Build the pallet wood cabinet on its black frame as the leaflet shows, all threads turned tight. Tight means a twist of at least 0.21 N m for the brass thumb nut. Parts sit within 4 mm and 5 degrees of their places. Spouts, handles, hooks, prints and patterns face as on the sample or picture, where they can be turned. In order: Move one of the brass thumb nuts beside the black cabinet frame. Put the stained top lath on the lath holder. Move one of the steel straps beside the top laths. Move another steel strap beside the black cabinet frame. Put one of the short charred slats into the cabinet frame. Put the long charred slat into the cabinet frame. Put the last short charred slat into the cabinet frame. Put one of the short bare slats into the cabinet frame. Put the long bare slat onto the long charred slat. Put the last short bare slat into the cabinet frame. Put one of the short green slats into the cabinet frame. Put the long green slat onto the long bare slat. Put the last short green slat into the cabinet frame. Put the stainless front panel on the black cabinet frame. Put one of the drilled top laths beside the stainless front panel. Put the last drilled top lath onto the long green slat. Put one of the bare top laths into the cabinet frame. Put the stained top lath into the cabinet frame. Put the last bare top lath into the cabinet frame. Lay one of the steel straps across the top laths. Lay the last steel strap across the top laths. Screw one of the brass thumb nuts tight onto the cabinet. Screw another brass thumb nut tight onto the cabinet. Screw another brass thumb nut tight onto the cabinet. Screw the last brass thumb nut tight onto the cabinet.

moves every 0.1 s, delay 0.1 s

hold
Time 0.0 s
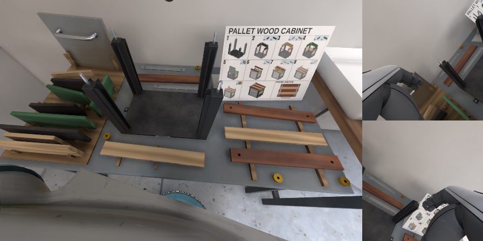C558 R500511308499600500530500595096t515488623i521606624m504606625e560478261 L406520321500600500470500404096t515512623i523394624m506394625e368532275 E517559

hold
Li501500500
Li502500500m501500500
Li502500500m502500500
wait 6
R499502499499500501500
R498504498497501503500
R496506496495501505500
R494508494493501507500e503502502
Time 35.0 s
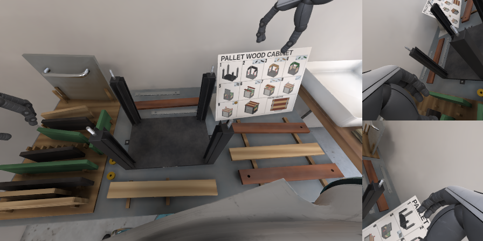C555 R563547349500600500447500585059t515510625i524584625m507584625e620538288 L399566293492600506444500417037t515479624i524427626m506427625e365541208 E484556

R498500501500501500500 L467464482498500497500
L467471481498500498500
L467480481498500498500
L468493483498500497500
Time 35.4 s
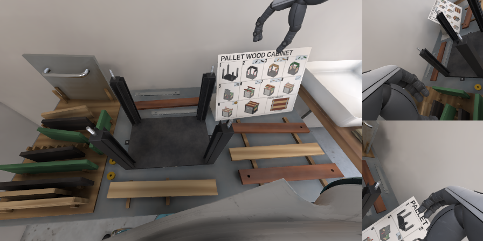C555 R562547350500600500450500587059t515510625i524584625m507584625e619539289 L385551285496600503443501418037t515479624i524427626m506427625e366533202 E484556

L471505485498500498500
L479513489498500499500
L488515494
L495511498499500500500
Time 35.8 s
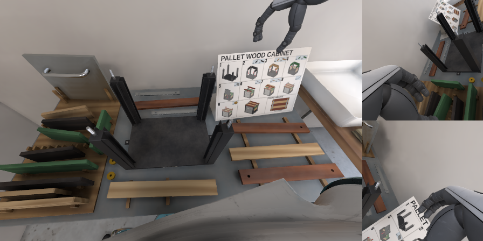C555 R562547350500600500450500586059t515510625i524584625m507584625e619539289 L373551279500600501443500418037t515479624i524427626m506427625e368526194 E484556

hold
hold
L501500500500500500500
hold
L500500500
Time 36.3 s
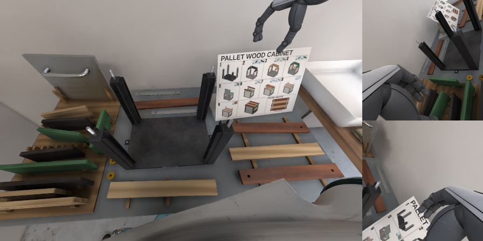C555 R562547350500600500450500586059t515510625i524584625m507584625e619539289 L372554278500600500443500418037t515479624i524427626m506427625e369525193 E484556

hold
Re503493496
Re505488493
Re505489493
Re504490494
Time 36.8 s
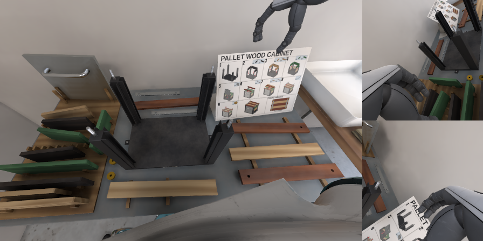C555 R562547350500600500450500586059t515510625i524584625m507584625e620536288 L372554278500600500443500418037t515479624i524427626m506427625e369525193 E484556

Re503490495 Le499503502
Re503490496
hold
Re502492496 Le500500501
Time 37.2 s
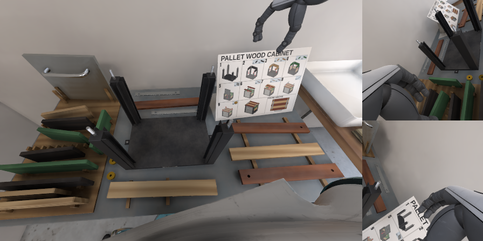C555 R562547350500600500450500587059t515510625i524584625m507584625e621532286 L372554278500600500443500418037t515479624i524427626m506427625e368526193 E484556

Re502491496
Re502491495 Le501498499
hold
Re501493496 Le500502500
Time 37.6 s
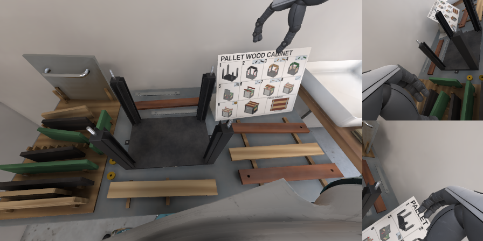C555 R562547350500600500450500586059t515510625i524584625m507584625e621528284 L372554278500600500443500418037t515479624i524427626m506427625e368525193 E484556

hold
Re501491496 Le500501500
hold
hold
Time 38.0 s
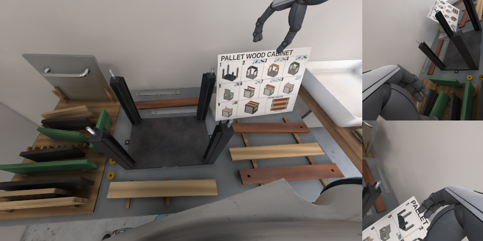C555 R562547350500600500450500586059t515510625i524584625m507584625e622526282 L372554278500600500443500418037t515479624i524427626m506427625e368525193 E484556

R501501500
hold
hold
hold
B501503500
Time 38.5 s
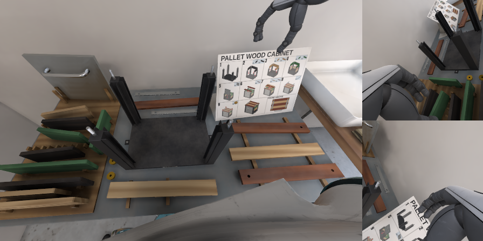C555 R562547350500600500450500586059t515510625i524584625m507584625e622525282 L372554278500600500443500418037t515479624i524427626m506427625e368526193 E484556

B503513500
B505527501
B508541502
B510551503
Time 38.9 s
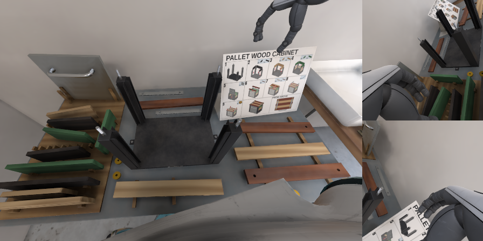C555 R562547350499600500450500586059t515510625i524584625m507584625e624525282 L372553278499600500443500418037t515479624i524427626m506427625e370526194 E484556

B510555503
B510554503
B509548503
B508538502
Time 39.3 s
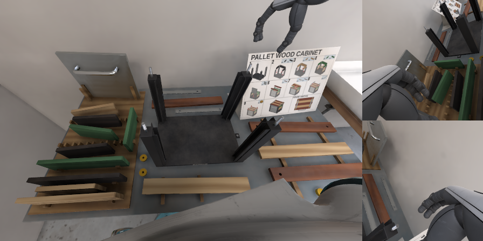C555 R562547350500600500450500586059t515510625i524584625m507584625e625525282 L372554278500600500443500418037t515479624i524427626m506427625e371526194 E484556

B505525501
B502511500
hold
R502500500
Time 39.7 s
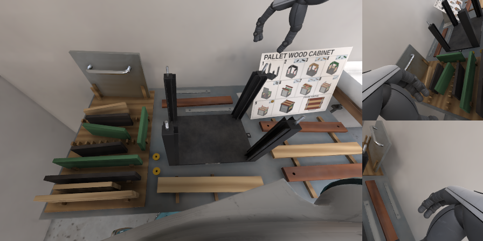C555 R562547350500600500450500587059t515510625i524584625m507584625e622525282 L372554278500600500443500418037t515479624i524427626m506427625e369526193 E484556

hold
hold
hold
hold
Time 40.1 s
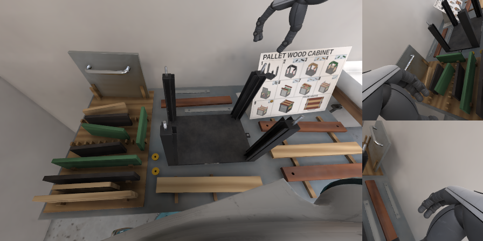C555 R562547350500600500450500586059t515510625i524584625m507584625e622525282 L372554278500600500443500418037t515479624i524427626m506427625e369526193 E484556

R498494502
R494487504500501500500
R487486509500502500500
R480491513500504500500
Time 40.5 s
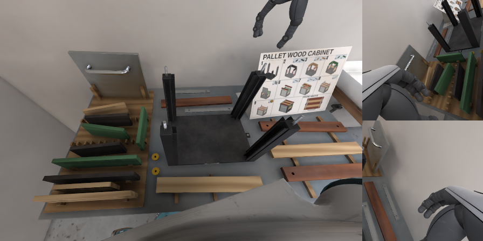C555 R560543352500600500451500587059t515510625i524584625m507584625e621523284 L372554278500600500443500418037t515479624i524427626m506427625e368526193 E484556

R476501516500505500500
R474512518500505500500
R474525518500505500500
R474535518501506500500
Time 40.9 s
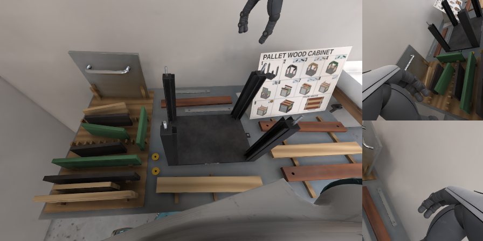C555 R550546359500600499457500590059t515510625i524584625m507584625e614518291 L372554278500600500443500418037t515479624i524427626m506427625e368526193 E484556

R475542516501507500500e487501515
R477544514500506500500
R480545512500506500500
R482547512501506501500
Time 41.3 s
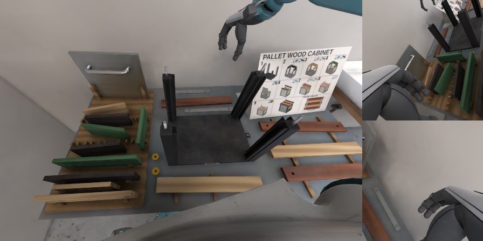C555 R539564366500600499466501594059t515510625i524584625m507584625e608519299 L372554278500600500443500418037t515479624i524427626m506427625e368526193 E484556

R483547511501506501500
R483547510500506500500e481510517
R484548509500507500500e479511517
R485548509501507500500e478515517
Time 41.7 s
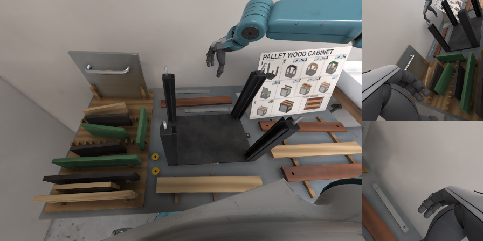C555 R532584371500600499475501597059t515510625i524584625m507584625e600524307 L372554278500600500443500418037t515479624i524427626m506427625e368525193 E484556

R486548509501506500500
R486548509500506500500
R485548508500507500500
R486548508501507500500e474524512
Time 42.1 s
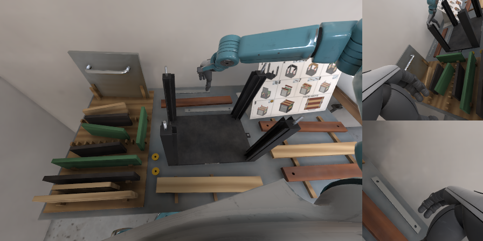C555 R526605375500600499485501599059t515510625i524584625m507584625e590531314 L372553278500600500443500418037t515479624i524427626m506427625e368526193 E484556

R488547507501506501500e475524509
R490543506500504501500e477524507
R494534503500503500500
R497524501
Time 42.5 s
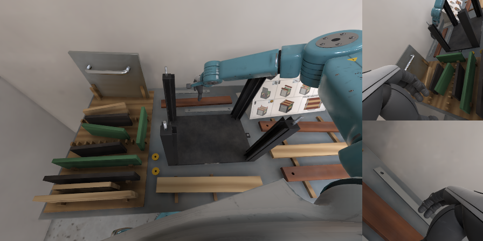C555 R521625377500600499492501600059t515510625i524584625m507584625e579542318 L372554278500600500443500418037t515479624i524427626m506427625e368525193 E484556

R499512501
R500504501
hold
R500500500
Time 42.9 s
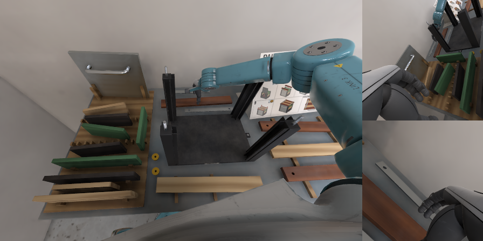C555 R521629378500600500493500600059t515510625i524584625m507584625e577546319 L372554278500600500443500418037t515479624i524427626m506427625e368526193 E484556

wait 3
R501505500
R501510500
R501511500
R501509500
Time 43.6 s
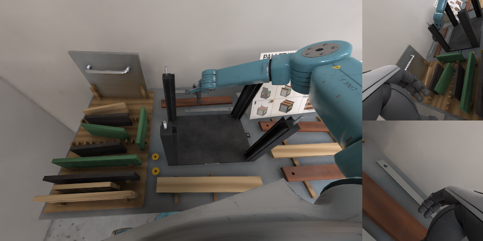C555 R521632378500600500493500600059t515510625i524584625m507584625e577548319 L372554278500600500443500418037t515479624i524427626m506427625e368526193 E484556

R500508500
R500507500
R500506500
R500504500
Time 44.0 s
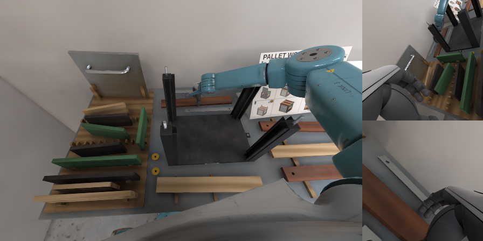C555 R521635378500600500493500600059t515510625i524584625m507584625e576550318 L372554278500600500443500418037t515479624i524427626m506427625e368526193 E484556

R500502500
hold
hold
Rt500502500i500497500m500497500
Rt500504500i500495500m500495500
